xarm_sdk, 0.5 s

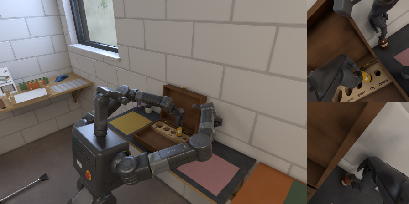R 712 -244 117, 1 0 -100, 100 1 1, 22, tips 15 21 124, 15 73 125, 6 43 74, -10 40 66, -21 39 60. L 586 -79 128, 0 -5 -100, -100 -1 0, 4, tips 15 -34 124, 15 -62 125, 7 -45 62, -10 -43 56, -22 -42 51. Base. Camera -272 -759 861, 60 65 -46, 72 -69 -3
right.set_servo_cartesian([711.9, -243.8, 117.1, 179.7, -0.1, 90.5])
right.set_gripper_position(197)
right.move_thumb(15.4, 20.9, 124.5)
right.move_index(14.8, 73.1, 125.4)
right.move_middle(6.0, 43.2, 73.8)
right.move_ring(-9.7, 39.7, 66.1)
right.move_little(-20.9, 38.9, 60.0)
left.set_servo_cartesian([586.2, -78.7, 128.0, 179.9, -3.0, -89.2])
left.set_gripper_position(39)
left.move_thumb(15.2, -34.2, 123.7)
left.move_index(15.4, -62.1, 124.8)
left.move_middle(6.6, -45.1, 62.5)
left.move_ring(-9.7, -42.6, 55.6)
left.move_little(-21.9, -42.1, 50.6)
base.move(0.0, 0.0, 0.0)

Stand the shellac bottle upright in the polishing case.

right.set_servo_cartesian([712.2, -243.7, 89.9, 179.7, 0.0, 90.5])
right.set_gripper_position(108)
right.move_thumb(14.7, 28.3, 124.5)
right.move_index(15.0, 65.9, 125.5)
right.move_middle(6.0, 43.3, 73.8)
right.move_ring(-9.7, 39.6, 66.0)
right.move_little(-20.6, 39.0, 60.1)
left.set_servo_cartesian([585.3, -79.6, 102.1, 179.9, -3.0, -89.2])
left.set_gripper_position(0)
left.move_thumb(16.2, -48.2, 118.7)
left.move_index(17.9, -47.0, 119.6)
left.move_middle(6.6, -45.1, 62.4)
left.move_ring(-10.0, -42.1, 56.2)
left.move_little(-21.5, -41.8, 50.9)
